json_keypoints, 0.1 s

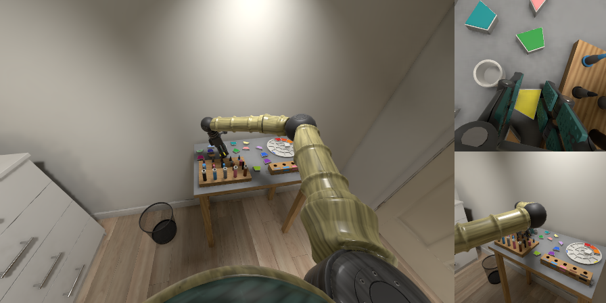R 854 -361 35, -9 -37 -93, -98 20 2, 34. Camera 128 -38 667, 71 -34 -62, -43 -90 0
{"arm": {"points": [864.6, -317.2, 146.1, 880.1, -366.5, 34.5, 827.4, -356.0, 35.5]}}

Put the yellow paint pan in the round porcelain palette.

{"arm": {"points": [863.9, -317.4, 153.6, 875.6, -365.9, 42.1, 830.6, -356.8, 42.9]}}
